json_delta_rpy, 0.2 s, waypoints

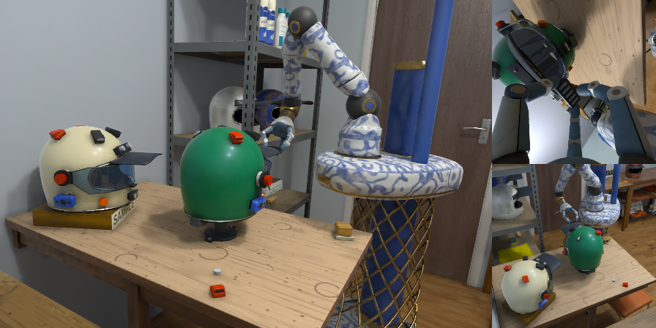R 302 -148 230, 57 52 -63, -81 47 -34, 40, tips 0 -34 146, 12 7 140, -30 20 147. Base. Camera 928 875 429, -44 -87 -21, -90 44 5

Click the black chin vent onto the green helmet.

{"arm": {"position": {"x": 53.7, "y": 11.4, "z": -82.7}, "rotation": {"roll": -0.3, "pitch": 0.4, "yaw": -3.5}, "grip": 0.17, "thumb": {"thumb_x": 0.0, "thumb_y": 16.7, "thumb_z": -5.3}, "index": {"index_x": 0.1, "index_y": -0.8, "index_z": -0.3}, "middle": {"middle_x": 14.3, "middle_y": -21.7, "middle_z": -8.0}}, "base": {"forward": 0.9, "left": 0.2, "turn_left": -0.1}}
